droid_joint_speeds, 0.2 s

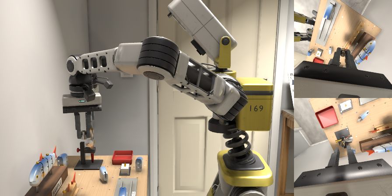R joints 114 1 -117 56 -55 83 -132, 531 -6 1059, 0 0 -100, 0 100 0, 24. L joints 129 42 -126 90 -62 82 148, 477 248 1076, 0 0 -100, 94 35 0, 17. Torso joints 424. Base. Camera 189 1106 1360, 11 -98 -19, -99 -11 -1

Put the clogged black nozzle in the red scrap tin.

[-0.04, 0.02, -0.02, 0.04, -0.03, -0.06, 0.02, 0.78, 0.00, -0.01, 0.00, 0.00, 0.00, 0.00, 0.00, 1.00, 0.000, 0.000, 0.000, 0.00]
